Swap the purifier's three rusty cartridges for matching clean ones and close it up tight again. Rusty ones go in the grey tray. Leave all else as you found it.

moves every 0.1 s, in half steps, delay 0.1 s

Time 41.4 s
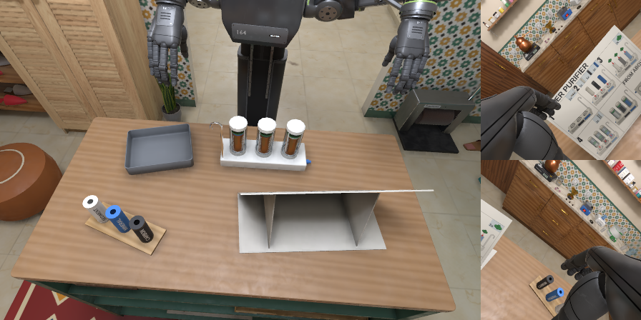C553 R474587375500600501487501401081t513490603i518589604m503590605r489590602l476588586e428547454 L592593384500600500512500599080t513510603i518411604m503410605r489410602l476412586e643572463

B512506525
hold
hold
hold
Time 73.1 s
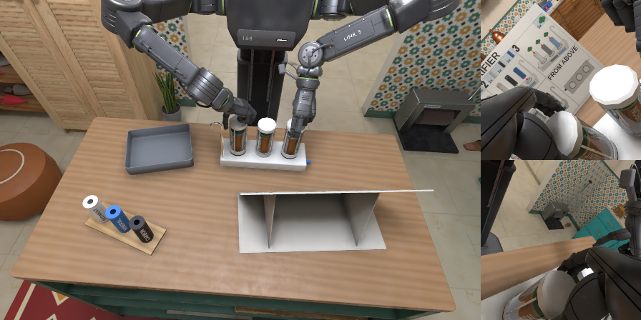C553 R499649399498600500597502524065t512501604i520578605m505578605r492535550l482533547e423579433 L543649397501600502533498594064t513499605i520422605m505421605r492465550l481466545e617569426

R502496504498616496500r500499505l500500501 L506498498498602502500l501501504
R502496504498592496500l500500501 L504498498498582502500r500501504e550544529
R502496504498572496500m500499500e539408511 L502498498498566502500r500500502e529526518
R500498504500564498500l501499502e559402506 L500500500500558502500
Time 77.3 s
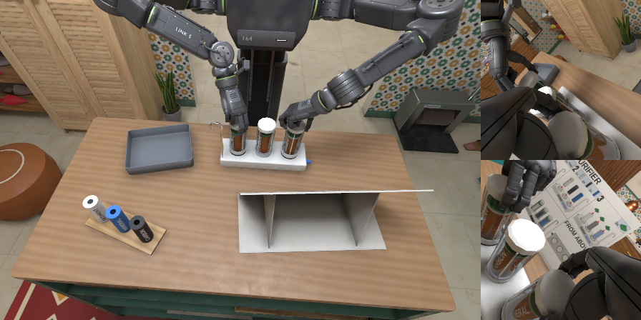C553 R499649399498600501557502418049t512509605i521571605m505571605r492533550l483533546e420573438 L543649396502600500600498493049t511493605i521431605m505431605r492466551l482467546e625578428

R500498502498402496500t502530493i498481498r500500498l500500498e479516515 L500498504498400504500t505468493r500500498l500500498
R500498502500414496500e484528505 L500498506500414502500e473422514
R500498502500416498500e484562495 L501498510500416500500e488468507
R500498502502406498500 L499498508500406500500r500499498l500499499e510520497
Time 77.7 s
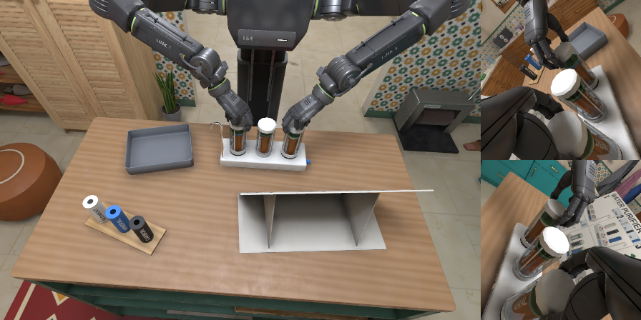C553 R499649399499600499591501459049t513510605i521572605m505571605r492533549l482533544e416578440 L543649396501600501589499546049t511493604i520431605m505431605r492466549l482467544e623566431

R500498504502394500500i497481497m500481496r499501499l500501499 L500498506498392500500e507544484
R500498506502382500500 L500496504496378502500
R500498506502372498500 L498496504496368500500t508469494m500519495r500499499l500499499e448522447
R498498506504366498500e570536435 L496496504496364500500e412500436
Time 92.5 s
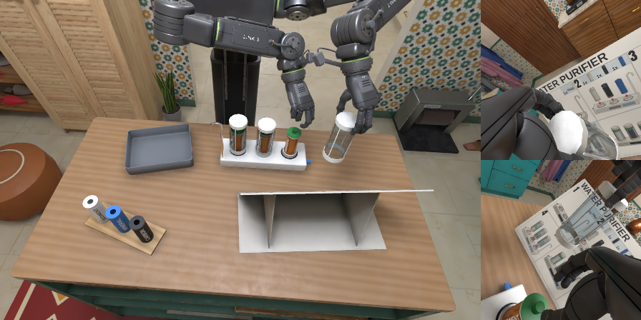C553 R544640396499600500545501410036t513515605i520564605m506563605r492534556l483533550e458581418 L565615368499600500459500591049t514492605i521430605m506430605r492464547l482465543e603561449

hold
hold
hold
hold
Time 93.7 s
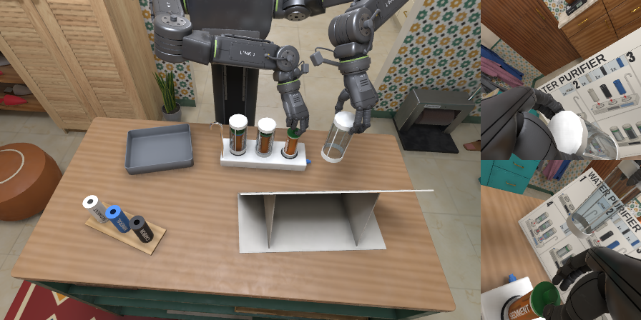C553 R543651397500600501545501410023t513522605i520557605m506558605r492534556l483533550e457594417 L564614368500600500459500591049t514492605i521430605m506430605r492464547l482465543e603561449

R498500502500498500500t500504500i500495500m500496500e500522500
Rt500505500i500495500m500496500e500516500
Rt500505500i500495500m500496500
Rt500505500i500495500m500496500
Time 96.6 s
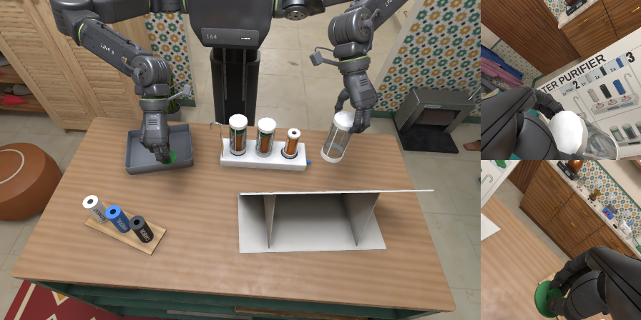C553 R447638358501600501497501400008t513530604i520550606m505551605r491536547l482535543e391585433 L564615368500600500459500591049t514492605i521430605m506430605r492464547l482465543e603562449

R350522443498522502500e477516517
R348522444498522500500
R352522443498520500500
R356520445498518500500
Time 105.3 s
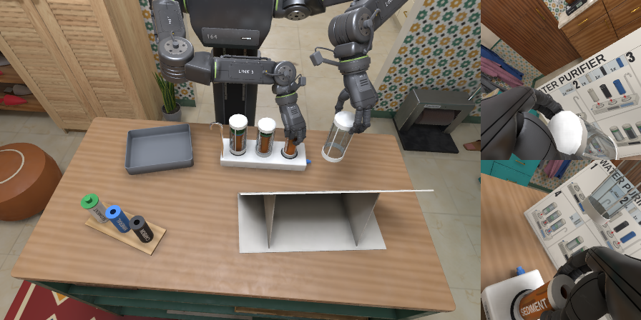C553 R543661397500600500545501411035t513513605i520561606m505560606r492534555l482533550e457607417 L564615368500600500459500591049t513492605i520430605m505430605r492464547l482465543e603561449

Rt501520496i499493498m500492497r500500498l501500498
Rt503530491i499489496m500487495
Rt502523494i499490497m500489496r500500497
Rt502523494i499487497m500487496l501500498
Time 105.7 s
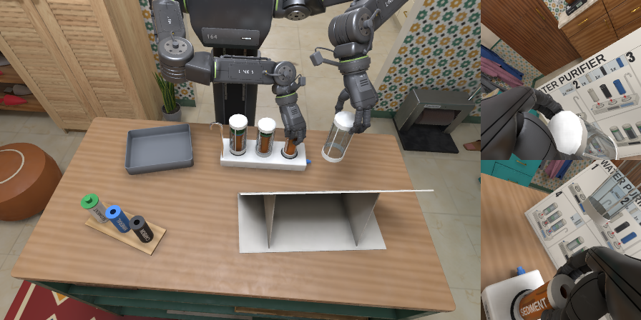C553 R543661397499600500545501411031t513516604i520560605m505560605r492534554l482533548e457607417 L564615368500600500459500591049t513492605i520430605m505430605r492464547l482465543e603561449

Rt502523494r500500498
R496498502t502524494r500500498l500500498
Rt502525493i498487496m499486495r500500498l500500498
Rt502526492i498486496r500500498
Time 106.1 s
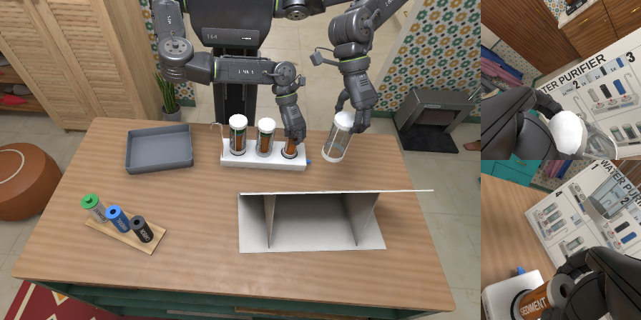C553 R543661397500600500545501411031t513516604i521560605m505559605r492533551l482533546e457607417 L564615368500600500459500591049t513492605i520430605m505430605r492464547l482465543e603561449

Rr500500498l500501498
Rt502527492r500501498
Rt503528492m500486495
Rt503528491i498485496r500501499l500501499
R496494502t503529491m500485494r500501499
R496474504t503530490
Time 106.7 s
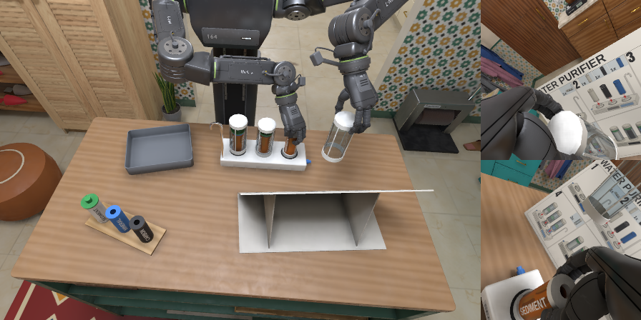C553 R543661397500600500545501411031t513516604i521560605m505559605r492535548l482535543e456607417 L564615368500600500459500591049t513492605i520430605m505430605r492464547l482465543e603561449

R496448504i497484496
R496410504t503531490m499484494r499501499e498442494
R492376503i497483495e494404494 Le498500498
R482350505e488358501
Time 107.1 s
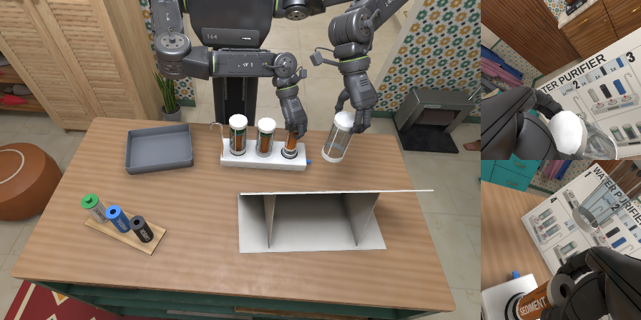C553 R543649397500600500545500411031t514516605i520560606m505558605r491536547l482535543e456599416 L564615368500600500459500591049t513492605i520430605m505430605r492464547l482465543e603561449

R470340508500498500500e471342510 Li499516497
R449344515500496500500t502532489e451344519
R429356519500494500500e430358529
R403384526500490500500e404386530
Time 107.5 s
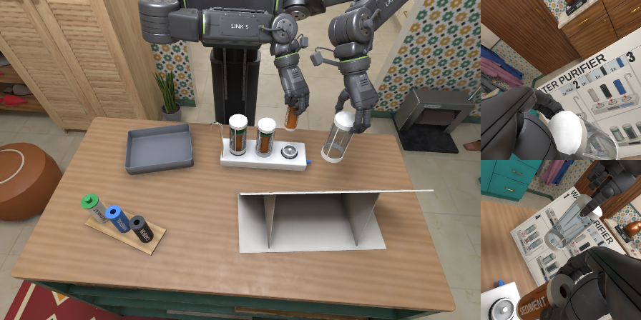C553 R536624398500600500547500412031t514516605i519560606m504558605r491536547l482535543e448574418 L564615368500600500459500591049t513492605i520430605m505430605r492464547l482465543e603561449

R384414529500488500500e382408536
R362452533502484502500e358438537
R346484536502480502500e342470540
R338516538502478502500t501532489
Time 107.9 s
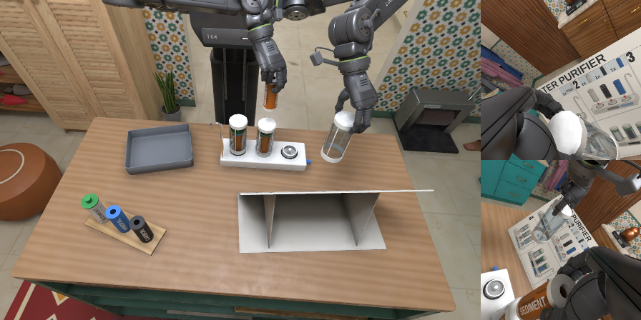C553 R516614403500600499554499416031t514516605i519560606m504558605r491536547l482535543e427562424 L564615368500600500459500591049t513492605i521430605m505430605r492464547l482465543e603561449

R338540540502476502500e328552539
R342560538502476502500e333572549
R346574538502476502500e340580564
R350584536502476502500e351580582
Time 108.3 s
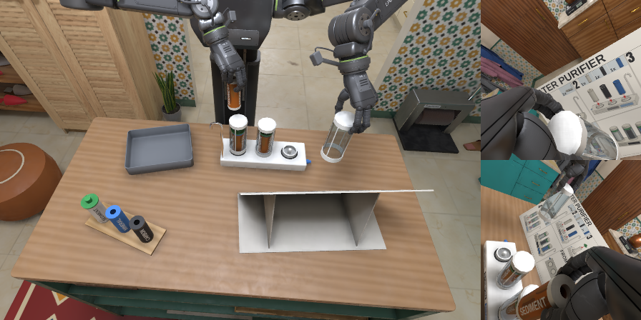C553 R490622408500600499565499424031t513516605i519560606m504558605r491536547l482535543e399571432 L564615368500600500459500591049t513492605i521430605m505430605r492464547l482465543e603561449

R354588537502478502500e360582599
R358594537502480502500e371584614
R362600537502482502500e390582625
R370600534500484500500
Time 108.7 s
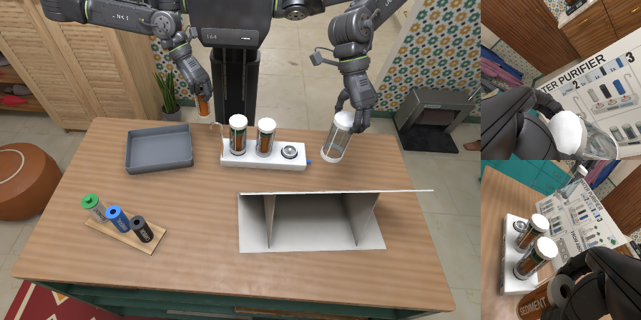C553 R466637414500600500573500432031t513516605i519560605m504558605r491536547l482535543e377584450 L564615368500600500459500591049t513492605i521430605m505430605r492464547l482465543e603561449

R380596532500488500500t501532489
R401582526500492502500 Lt503467492i498516498
R427562521500494502500
R457538513
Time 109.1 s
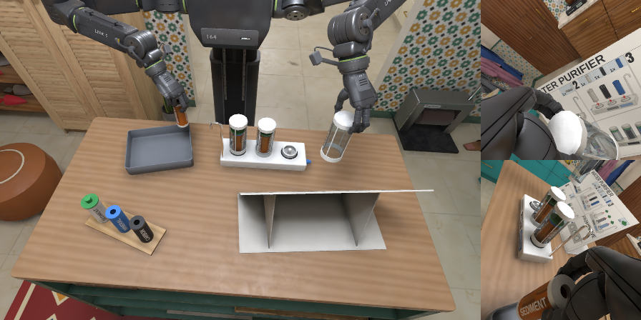C553 R449651418500600500577500437031t512516604i519560605m504558605r491536547l482535543e367594469 L564614369500600500459500591049t513492605i520430605m505430605r492464547l482465543e603561449

hold
hold
hold
hold
hold
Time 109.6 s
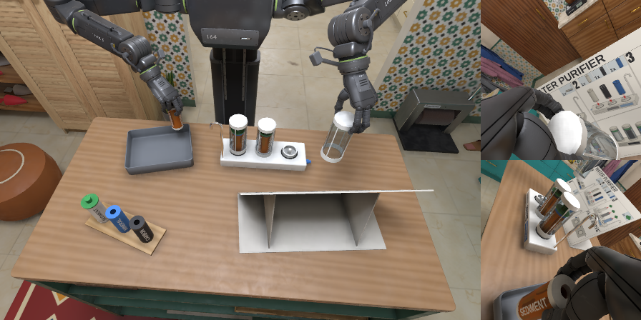C553 R446653418500600500578500437031t512516604i519560605m504559605r491536547l482535543e366595472 L564614368500600500459500591049t513492605i520430605m505430605r492464547l482465543e603561449

hold
hold
R502500502
hold
hold
R500498502
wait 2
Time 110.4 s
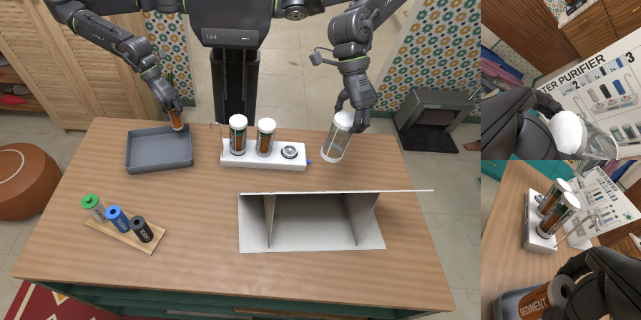C553 R446653418500600500578500437031t512516604i519560605m504559605r491536547l482535543e366595471 L564614368500600500459500591049t513492605i520430605m505430605r492464547l482465543e603561449

R500518502
R500538502
R500564504
R500578504
R500574504
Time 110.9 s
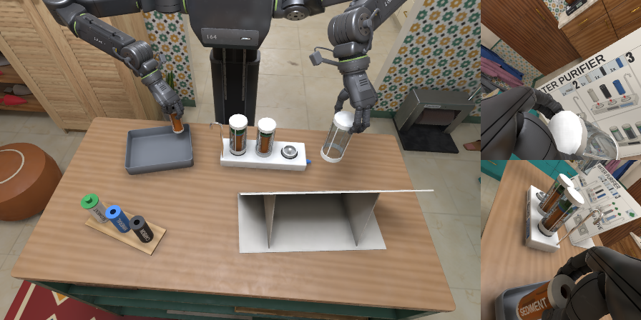C553 R446660418500600500578500437031t512516604i519560605m504559605r491536547l482535543e366598469 L564614368500600500459500591049t513492605i520430605m505430605r492464547l482465543e603561449

R500558502
R500534504
hold
R500502502500500500500
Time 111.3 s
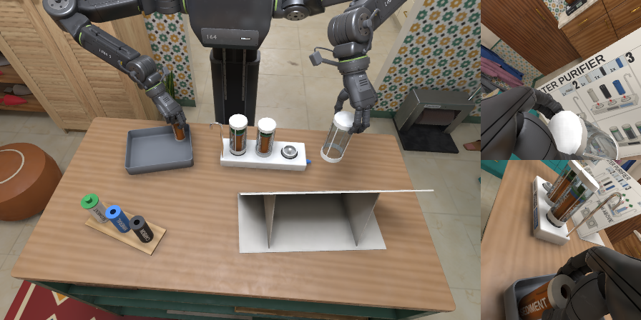C553 R446670418500600500578500437031t512516604i519560605m504559605r491536547l482535543e367601468 L564615368500600500459500591049t513492605i520430605m505430605r492464547l482465543e603561449

Re503492492
hold
hold
hold
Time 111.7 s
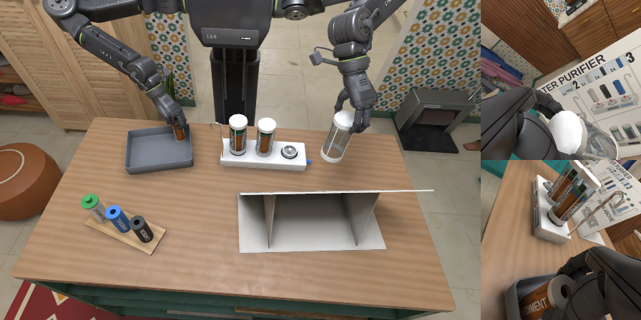C553 R446670418500600500578500437031t512516604i519560605m504559605r491536547l482535543e367600467 L564614368500600500459500591049t513492605i520430605m505430605r492464547l482465543e603561449

hold
Rt501517497i499492498m500491497
Rt499500500i500499500m500499500
R500500502500498500500t500499500i500501500m500501500
Rt500499500i500502500m500502500
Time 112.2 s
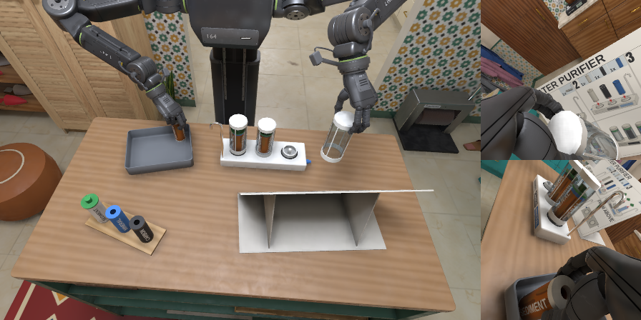C553 R446670418500600500578500437034t511513605i519560606m504559606r491536547l482535543e367599467 L564614368500600500459500591049t513492605i520430605m505430605r492464547l482465543e603561449

Rt500499500i500503500m500502500
R500496502t500498500i500503500m500503500
R500478504t501494500i500508500m500509500r500500501l500500501
R500460502t501490500i500512500m501513500r500498505l500498504
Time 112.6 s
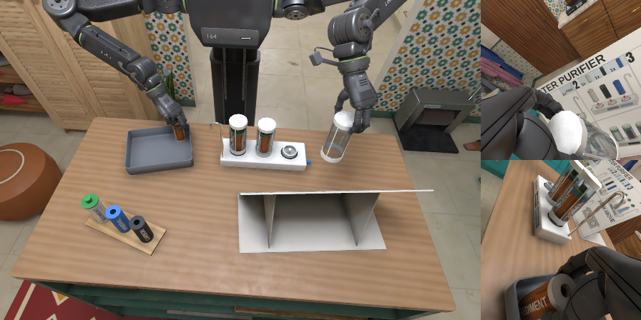C553 R446669418500600500578500438041t512511605i519565606m504564606r491536547l482535543e367599467 L564615368500600500459500591049t513492605i520430605m505430605r492464547l482465543e603561449

R498444498t501487500i500515500m501516500
R491440489500502500500m501511499r500499503l500499502
R478446463500510500500r500500502l501500501
R460456434500520500500t500499500r501499502l501500501
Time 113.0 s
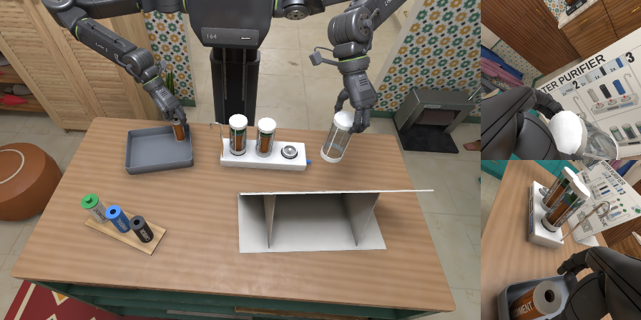C553 R445660416500600500578500437068t513499605i519579606m505579605r491534552l482533547e366596470 L564614369500600500459500591049t513492605i520430605m505430605r492464547l482465543e603561449

R442464403500532500500
R431468384500544500500r500500502l500500501
R424472373500554500500l500500501e514482463
R421474367498560500500l500500501
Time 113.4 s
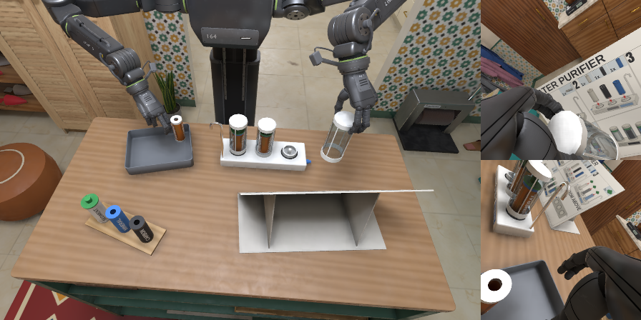C553 R435655399500600501562501422068t512499605i519579606m505580605r492533554l482533548e367594467 L564614368500600500459500591049t513492605i520430605m505430605r492464547l482465543e603561449

R419478365498566502500r500500501l500500501
R419482365498568502500l500500502
R419484365498570502500r500500501
R419484367498570502500e539488427
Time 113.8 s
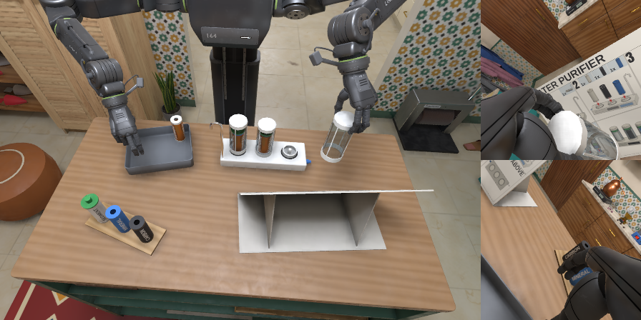C553 R422652376500600502529502404068t512499605i519580606m505580605r492533555l482533550e371592458 L564615368500600500459500591049t513492605i520430605m505430605r492464547l482465543e603561449

R419486365496568502500e549488419
R419488367496564502500
R422492371496556502500
R428496380498548502500
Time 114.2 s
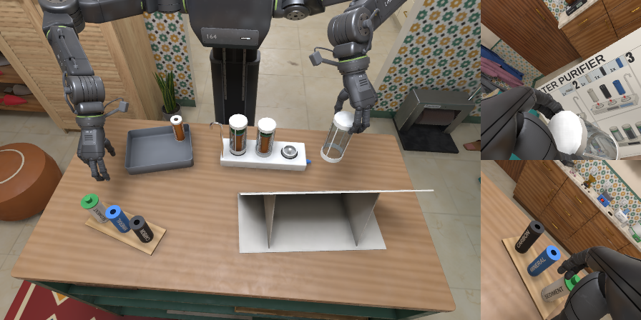C553 R409650354501600502493502400068t512499605i519580606m505580605r492533556l482533550e379591445 L564614368500600500459500591049t513492605i520430605m505430605r492464547l482465543e603561449

R442500402498536502500
R457506429496524502500
R475506459
R487504483
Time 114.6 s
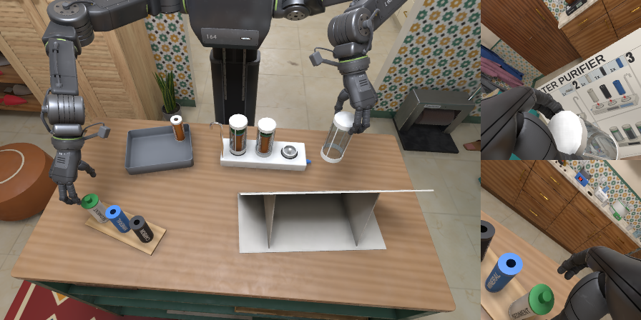C553 R401650340501600501477501403068t512499605i519580606m505580605r492533556l482533550e388593435 L564615368500600500459500591049t513492605i520430605m505430605r492464547l482465543e603561449

R496500496498502502500
hold
hold
hold
R498518502t500503500i500497500m500495501
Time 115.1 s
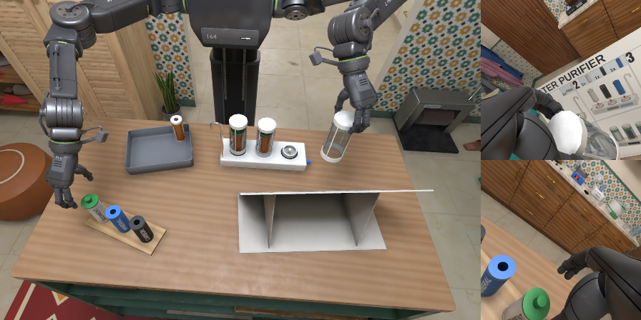C553 R400651339500600501476501403068t512499605i519580606m505580605r492533556l482533550e388593435 L564614368500600500459500591049t513492605i520430605m505430605r492464547l482465543e603561449

R498538502
R498564502t500503500i500497500m500495500e513526485
R500580502t500503500i500497500m500495500
R500580502t500503500i501497500m500495500
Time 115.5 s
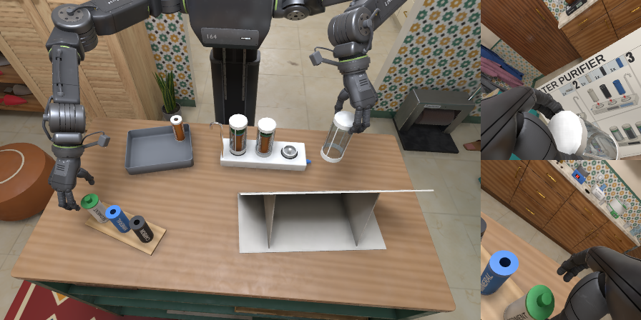C553 R400657339500600501476501403061t513502605i519577606m505574605r492533556l482533550e390597433 L564614368500600500459500591049t513492605i520430605m505430605r492464547l482465543e603561449

R500570504i501497500m500495500
R500544504t500503500i500497500m500495500
R500522502t500503500i500496500m500495500
Rm500495500
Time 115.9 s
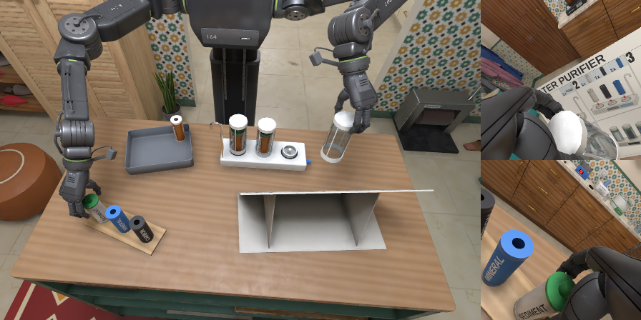C553 R400668339500600501476501403053t513505605i520573606m505568606r492533556l482533550e391601432 L564615368500600500459500591049t513492605i520430605m505430605r492464547l482465543e603561449

R500500502500498500500t500503500i500496500m500494500
Rt500503500i500496500m500494500
Rt500503500i500496500m500494500
Rt500503500i500495500m500494500
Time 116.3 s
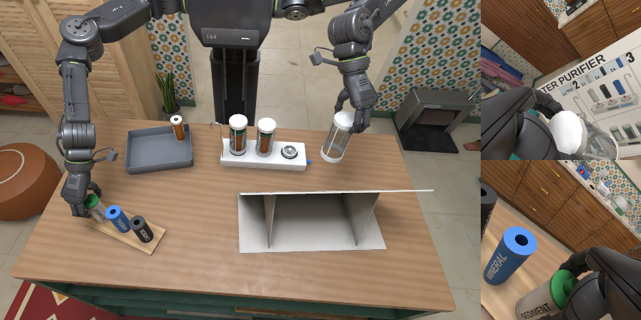C553 R400669339500600501477501403045t513508605i520569606m505562606r492533556l482533550e391602432 L564614368500600500459500591049t513492605i520430605m505430605r492464547l482465543e603561449

Rt500504500i500495500m500494500
Rt500504500i500494500m500494500
Rt500505500i500494500m500499500
Rt500499500i500494500m500500499
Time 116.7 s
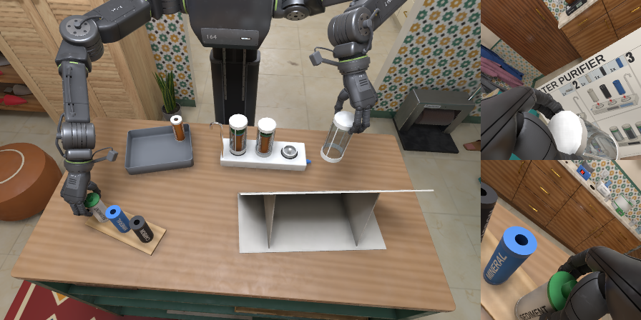C553 R400669339500600501477501403035t513511605i520562606m505557606r492533556l482533550e391602432 L564615368500600500459500591049t513492605i520430605m505430605r492464547l482465543e603561449

Ri500494500
R500488504t500507499i500497499m500495498
R500468504t501521496i499492498m500490497r500500498l501500498
R508448507t502527494i498490497m499488496
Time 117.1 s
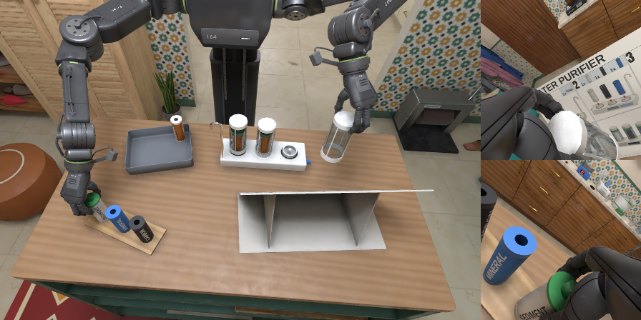C553 R400668339500600501477501403033t513511605i520558606m505556605r492533556l482533550e391601433 L564615368500600500459500591049t513492605i520430605m505430605r492464547l482465543e603561449

R525436512500498500500i498489497r500500497
R552430523500494500500t502526494i498487497m499486495l501500498e489458509 Le498500496
R584422535500492500500t502528492i499485496m500485494r500500498e489450513
R611416547500488500500t503531490i498484495m500484493r500500498l500500498e493448508
